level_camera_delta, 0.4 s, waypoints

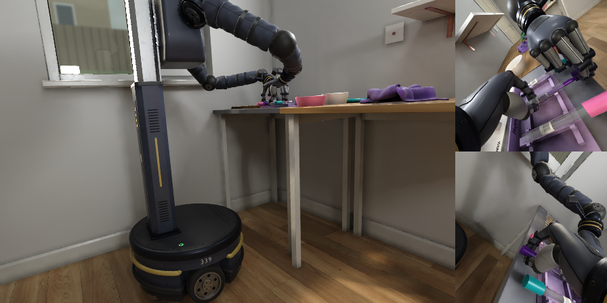R 200 -2 1363, -20 95 26, -59 -33 74, 13, tips 14 31 124, 22 59 126, 8 59 125, -10 42 56, -22 42 51. L 293 -3 1437, 18 95 -24, -59 30 75, 8, tips 15 -33 124, 19 -55 125, 9 -56 124, -10 -43 56, -22 -42 51. Base. Camera 807, -1 17 98, 100 6 0

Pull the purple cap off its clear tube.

R491500492500500500487t504516496i502493498m497492497r500500500l501499500 L491500492500500500492t501481494i503506498m497507498r500500500l501501500 B500500500
